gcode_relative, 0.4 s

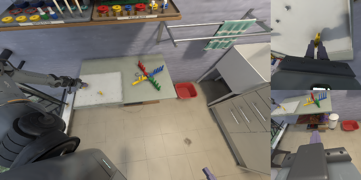R 310 -327 229, 49 76 -43, 84 -55 0, 0. L 248 700 38, 47 2 -88, -3 100 1, 15. Base. Camera 209 40 804, 35 29 -89, 63 -77 0

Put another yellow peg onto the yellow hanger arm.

T2 G91 G1 X57.9 Y-59.3 Z52.7 A15.1 B-2.0 C-30.2 S0.3
